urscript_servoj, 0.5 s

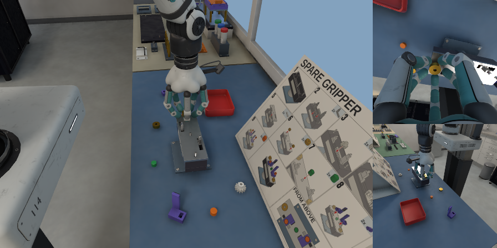R joints -44 29 116 0 34 170, 395 329 102, 0 0 -100, -58 -81 0, 31, tips 0 -23 146, 22 -7 147, 14 19 147, -13 19 146, -22 -7 146. Torso joints 760. Camera 364 -261 548, 4 77 -64, 100 -6 0
servoj([-0.7735, 0.5105, 2.0300, 0.0041, 0.5992, 2.9606])
rq_move(205)
set_thumb([0.000, -0.023, 0.146])
set_index([0.022, -0.007, 0.147])
set_middle([0.014, 0.019, 0.147])
set_ring([-0.013, 0.019, 0.146])
set_little([-0.022, -0.007, 0.146])
set_torso([0.760])

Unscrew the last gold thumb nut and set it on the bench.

servoj([-0.7738, 0.5108, 2.0293, 0.0036, 0.6003, 2.9133])
rq_move(219)
set_thumb([0.000, -0.019, 0.146])
set_index([0.017, -0.005, 0.147])
set_middle([0.011, 0.015, 0.147])
set_ring([-0.011, 0.016, 0.146])
set_little([-0.018, -0.006, 0.146])
